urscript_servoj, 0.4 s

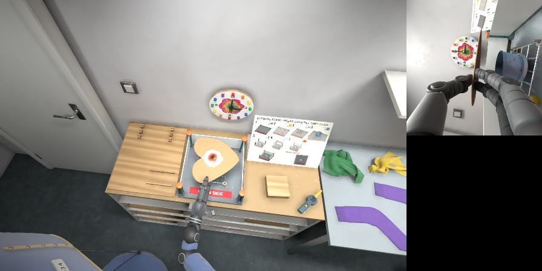R joints 35 48 -99 110 71 -11 -144, 707 -170 170, 95 29 14, 14 4 -99, 0, tips 0 -10 176, 15 9 177, -15 9 177. Torso joints 862. Base. Camera 334 -393 1312, 44 28 -85, 53 -85 0
servoj([0.6114, 0.8445, -1.7349, 1.9191, 1.2444, -0.1877, -2.5047])
rq_move(255)
set_thumb([0.000, -0.010, 0.176])
set_index([0.015, 0.009, 0.177])
set_middle([-0.015, 0.009, 0.177])
set_torso([0.862])
set_base([0.000, 0.000, 0.0000])

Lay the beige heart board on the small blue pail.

servoj([0.5716, 0.8015, -1.7258, 1.8214, 1.2539, -0.1442, -2.4639])
set_thumb([0.000, 0.021, 0.158])
set_index([0.015, -0.015, 0.165])
set_middle([-0.015, -0.014, 0.166])
set_base([0.000, 0.000, -0.0005])
